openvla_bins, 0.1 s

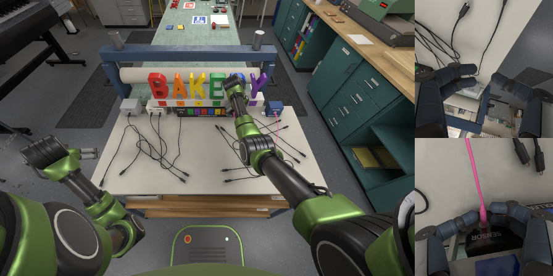R 154 -130 922, -14 52 85, -99 -5 -13, 17, tips 0 -17 130, 12 16 130, -12 17 130. L -488 74 661, 12 10 99, -98 19 10, 21, tips 0 20 130, 12 -18 131, -12 -18 131. Base. Head 0 55. Camera 717, 0 -57 -82

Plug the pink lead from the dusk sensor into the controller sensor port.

128 128 128 128 128 128 34 128 128 128 128 128 128 128 128 128 128 128 128 128 128 128 42 128 128 128 128 128 128 128 128 128 128 128 128 128 128
